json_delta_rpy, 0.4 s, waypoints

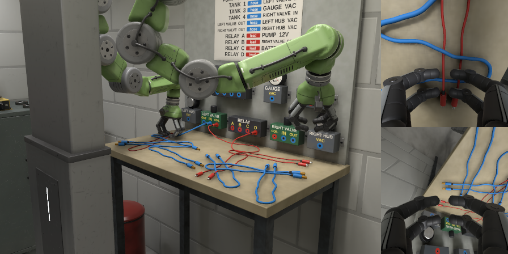R 406 -417 179, 33 24 -91, -58 82 0, 13, tips 18 -15 130, 18 14 130, -18 15 130, -18 -14 130. L 507 310 4, -10 5 -99, -27 96 7, 15, tips 18 16 130, 18 -15 130, -18 -15 130, -18 15 130. Base. Camera -512 -889 395, 68 70 -21, 72 -69 0

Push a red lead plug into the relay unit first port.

{"right": {"thumb": {"thumb_x": 0.0, "thumb_y": -0.1, "thumb_z": -0.1}, "index": {"index_x": 0.0, "index_y": 0.7, "index_z": -0.3}, "middle": {"middle_x": 0.0, "middle_y": -0.5, "middle_z": 0.5}, "ring": {"ring_x": 0.0, "ring_y": -0.7, "ring_z": -0.3}}, "left": {"position": {"x": 1.0, "y": -0.3, "z": -1.5}, "grip": 0.04, "thumb": {"thumb_x": 0.0, "thumb_y": -5.0, "thumb_z": 0.0}, "index": {"index_x": 0.0, "index_y": 5.0, "index_z": 0.0}, "middle": {"middle_x": 0.0, "middle_y": 5.0, "middle_z": 0.0}, "ring": {"ring_x": 0.0, "ring_y": -4.9, "ring_z": 0.2}}, "base": {"forward": 0.2, "left": 0.0, "turn_left": 0.0}}
